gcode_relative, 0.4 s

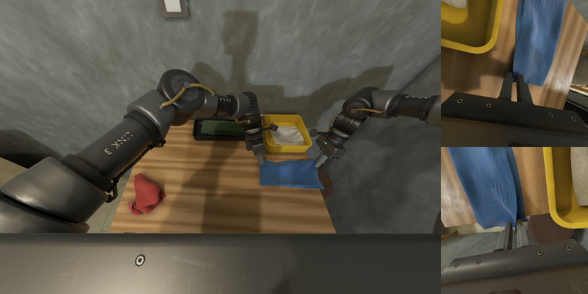R 444 -421 20, -29 18 -94, 96 -1 -30, 11. L 453 -179 23, -39 -32 -87, -91 1 40, 11. Base. Head 0 55. Camera 123 -1 603, 57 0 -82, 0 -100 0

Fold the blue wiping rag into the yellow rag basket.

T1 G91 G1 X4.7 Y-1.4 Z12.7 A0.4 B0.0 C0.0 S16.2
T2 G91 G1 X5.0 Y0.9 Z13.2 A0.0 B0.0 C0.0 S16.2
